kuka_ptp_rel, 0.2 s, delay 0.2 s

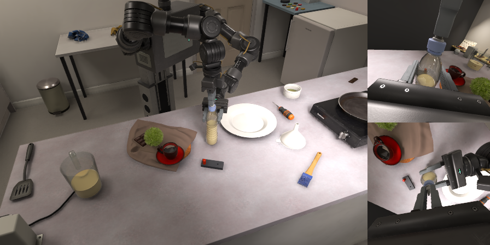R joints 124 25 -123 94 -71 29 134, 558 -239 224, 0 0 -100, -37 93 0, 11. L joints 76 -2 -114 84 25 -27 -101, 563 -246 138, 50 -86 -9, -87 -50 1, 52. Torso joints 780. Base. Camera 1097 -904 796, -57 53 -62, 71 70 -6

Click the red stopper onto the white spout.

R: PTP_REL {A1 0.03, A2 0.01, A3 0.04, A4 0.06, A5 -0.02, A6 0.01, A7 0.06}
R: GRIP(31.5)
L: GRIP(50.3)
